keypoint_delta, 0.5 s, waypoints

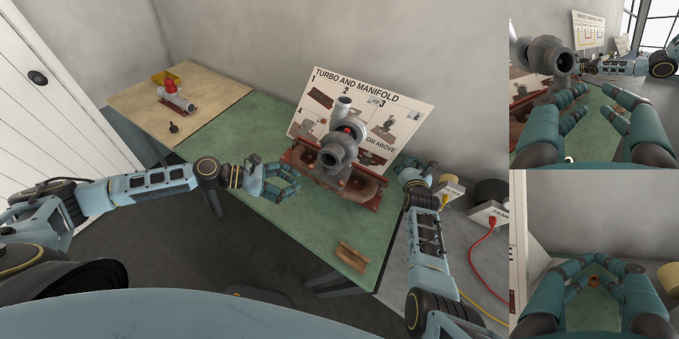R 581 557 428, 46 24 85, 88 1 -48, 0, tips 19 -6 131, 19 7 131, -19 14 132, -19 -16 131. L 101 423 260, 99 14 -5, -5 0 -100, 18, tips 19 18 131, 19 -17 131, -19 -17 131, -19 17 131. Base. Head 11 54. Camera 633, 0 81 59, 100 0 0

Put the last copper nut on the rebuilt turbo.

R499429474480538493481540494t500502499i500496499m500494498r500505498 L500500500500500499500500499i500499500m500500500r500500500 B500500500
